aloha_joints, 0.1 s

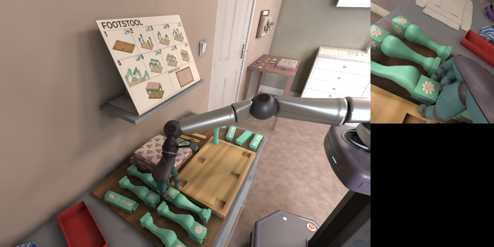R joints 1 97 72 27 -36 67 -61, 671 272 49, -26 6 -97, 21 98 0, 32, tips 15 14 125, 15 80 125, 6 44 74, -10 40 66, -21 40 59. Torso joints 742. Base. Camera 467 677 659, 29 -78 -55, -93 -36 1
[0.011, 1.694, 1.254, 0.476, -0.626, 1.163, -1.060, 0.34, 0.015, 0.014, 0.125, 0.015, 0.080, 0.125, 0.006, 0.044, 0.074, -0.010, 0.040, 0.066, -0.021, 0.040, 0.059, 0.742, 0.000, 0.000, 0.000]

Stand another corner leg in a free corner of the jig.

[0.010, 1.694, 1.253, 0.477, -0.626, 1.162, -1.060, 0.27, 0.015, 0.019, 0.125, 0.015, 0.075, 0.125, 0.006, 0.044, 0.074, -0.010, 0.041, 0.065, -0.021, 0.040, 0.059, 0.742, 0.000, 0.000, 0.000]
